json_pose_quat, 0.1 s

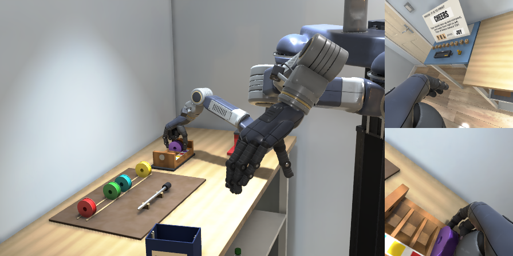R 306 -688 54, 0 -1 -100, 67 -74 1, 41, tips 15 7 124, 15 81 125, 6 45 63, -10 41 56, -22 42 51. L 533 360 339, 0 0 -100, -100 0 0, 96, tips 15 12 123, 21 -106 124, 4 -106 125, -13 -107 122, -28 -104 102. Base. Camera 963 1092 682, -37 -89 -28, -92 39 -3
{"right": {"position": [0.306, -0.688, 0.054], "rotation": [0.006, 0.933, 0.360, -0.004], "gripper": 0.041, "thumb": [0.015, 0.007, 0.124], "index": [0.015, 0.081, 0.125], "middle": [0.006, 0.045, 0.063], "ring": [-0.010, 0.041, 0.056], "little": [-0.022, 0.042, 0.051]}, "left": {"position": [0.533, 0.360, 0.339], "rotation": [0.000, 0.707, -0.707, -0.002], "gripper": 0.096, "thumb": [0.015, 0.012, 0.123], "index": [0.021, -0.106, 0.124], "middle": [0.004, -0.106, 0.125], "ring": [-0.013, -0.107, 0.122], "little": [-0.028, -0.104, 0.102]}, "base": [0.000, 0.000, 0.000]}

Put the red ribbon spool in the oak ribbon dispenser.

{"right": {"gripper": 0.051, "thumb": [0.015, 0.002, 0.124], "index": [0.015, 0.091, 0.125], "middle": [0.006, 0.045, 0.070], "ring": [-0.010, 0.040, 0.062], "little": [-0.021, 0.040, 0.056]}, "left": {"rotation": [0.000, 0.707, -0.707, -0.001]}}
